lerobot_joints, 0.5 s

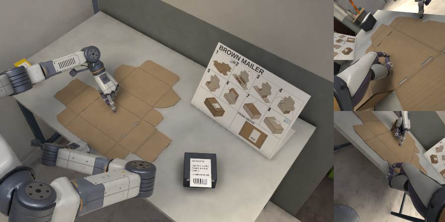R joints 57 15 -108 119 13 -92 102, 342 38 7, 1 0 -100, 98 18 1, 0, tips 32 78 94, 29 111 121, 6 40 64, -10 38 59, -22 38 54. L joints 57 18 -51 38 89 -81 -94, 627 160 8, 0 -2 -100, 17 99 -2, 0, tips 32 -79 95, 29 -112 120, 5 -40 64, -10 -38 59, -22 -37 55. Torso joints 728. Base. Camera -1 -675 1219, 48 38 -79, 63 -78 0
{"right_j1.pos": 56.9, "right_j2.pos": 15.3, "right_j3.pos": -108.0, "right_j4.pos": 119.3, "right_j5.pos": 12.6, "right_j6.pos": -92.3, "right_j7.pos": 101.6, "right_grip.pos": 0, "right_thumb_x.pos": 32.2, "right_thumb_y.pos": 77.8, "right_thumb_z.pos": 94.2, "right_index_x.pos": 28.6, "right_index_y.pos": 110.7, "right_index_z.pos": 120.7, "right_middle_x.pos": 5.7, "right_middle_y.pos": 40.1, "right_middle_z.pos": 63.9, "right_ring_x.pos": -9.5, "right_ring_y.pos": 37.7, "right_ring_z.pos": 58.6, "right_little_x.pos": -21.9, "right_little_y.pos": 37.8, "right_little_z.pos": 54.3, "left_j1.pos": 57.5, "left_j2.pos": 18.1, "left_j3.pos": -51.4, "left_j4.pos": 37.7, "left_j5.pos": 89.3, "left_j6.pos": -81.1, "left_j7.pos": -93.8, "left_grip.pos": 0, "left_thumb_x.pos": 32.3, "left_thumb_y.pos": -78.5, "left_thumb_z.pos": 94.6, "left_index_x.pos": 29.1, "left_index_y.pos": -112.2, "left_index_z.pos": 120.4, "left_middle_x.pos": 5.2, "left_middle_y.pos": -40.2, "left_middle_z.pos": 63.7, "left_ring_x.pos": -10.0, "left_ring_y.pos": -37.7, "left_ring_z.pos": 58.9, "left_little_x.pos": -22.1, "left_little_y.pos": -37.4, "left_little_z.pos": 54.8, "t1.pos": 727.7, "forward.pos": 0.0, "left.pos": 0.0, "turn_left.pos": 0.0}

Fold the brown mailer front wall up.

{"right_j1.pos": 57.7, "right_j2.pos": 16.1, "right_j3.pos": -106.6, "right_j4.pos": 116.2, "right_j5.pos": 14.5, "right_j6.pos": -88.6, "right_j7.pos": 99.4, "right_grip.pos": 0, "right_thumb_x.pos": 33.1, "right_thumb_y.pos": 77.8, "right_thumb_z.pos": 94.1, "right_index_x.pos": 28.6, "right_index_y.pos": 109.2, "right_index_z.pos": 121.7, "right_middle_x.pos": 5.7, "right_middle_y.pos": 40.1, "right_middle_z.pos": 63.9, "right_ring_x.pos": -9.6, "right_ring_y.pos": 37.7, "right_ring_z.pos": 58.5, "right_little_x.pos": -21.5, "right_little_y.pos": 37.3, "right_little_z.pos": 55.1, "left_j1.pos": 57.7, "left_j2.pos": 16.3, "left_j3.pos": -54.3, "left_j4.pos": 34.6, "left_j5.pos": 85.1, "left_j6.pos": -78.6, "left_j7.pos": -94.2, "left_grip.pos": 0, "left_thumb_x.pos": 32.2, "left_thumb_y.pos": -78.5, "left_thumb_z.pos": 95.1, "left_index_x.pos": 25.3, "left_index_y.pos": -77.3, "left_index_z.pos": 126.4, "left_middle_x.pos": 5.2, "left_middle_y.pos": -39.9, "left_middle_z.pos": 63.7, "left_ring_x.pos": -10.0, "left_ring_y.pos": -37.3, "left_ring_z.pos": 59.3, "left_little_x.pos": -22.0, "left_little_y.pos": -37.4, "left_little_z.pos": 54.8, "t1.pos": 725.9, "forward.pos": 0.0, "left.pos": 0.0, "turn_left.pos": 0.0}
